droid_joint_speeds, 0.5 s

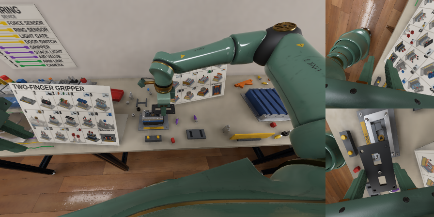R joints 102 28 -106 107 -115 91 -26, 426 -98 151, -1 0 -100, 98 -22 0, 55. L joints 137 73 -113 137 150 -115 9, 304 290 296, -1 0 -100, 100 -3 -1, 24. Torso joints 375. Base. Camera 126 -18 553, 59 -15 -80, -25 -97 0

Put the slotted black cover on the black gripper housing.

[-0.11, -0.24, 0.00, -0.31, -0.01, -0.06, -0.04, 0.59, 0.00, 0.00, 0.00, 0.00, 0.00, 0.00, 0.00, 0.78, 0.000, 0.000, 0.000, 0.000]
